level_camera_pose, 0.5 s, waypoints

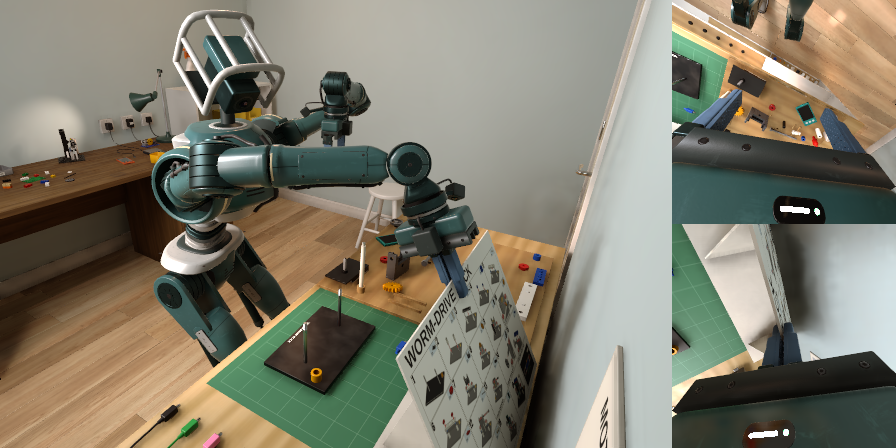R 197 353 528, 41 87 -26, 74 -49 -46, 3. L 5 330 1135, 0 100 0, 29 0 96, 110. Base. Camera 637, 1 42 91, 100 -3 0
R549588382541587474574451454003 L501583534500600500529500596110 B500500500

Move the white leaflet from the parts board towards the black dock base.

R549597381541587473574451454004
